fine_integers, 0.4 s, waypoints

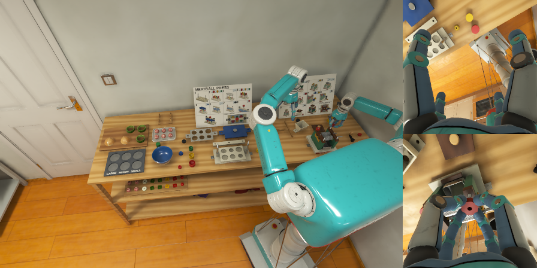R 439 -471 149, 2 1 -100, -99 -16 -2, 17, tips 0 -16 123, 16 0 123, 0 15 123, -15 0 123. L 468 -39 417, 1 0 -100, -1 -100 0, 126, tips 0 73 123, 73 0 123, 0 -73 123, -73 0 123. Base. Camera -164 639 1211, 62 -21 -76, -36 -93 -4
43937,-47125,14943,-23754,20272,-114,1739,0,-1582,12252,1566,0,12276,0,1496,12261,-1512,0,12272,46813,-3923,41732,-31402,113,-82,12610,0,7269,12314,7280,0,12308,0,-7277,12310,-7280,0,12308,0,0,0

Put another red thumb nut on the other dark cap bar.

43920,-47055,13721,-23955,19908,-65,277,0,99,11267,-737,-300,10972,0,-711,10950,788,-300,10873,46798,-3923,41736,-31402,114,-79,12610,0,7274,12311,7282,0,12307,0,-7281,12308,-7281,0,12308,9,0,0
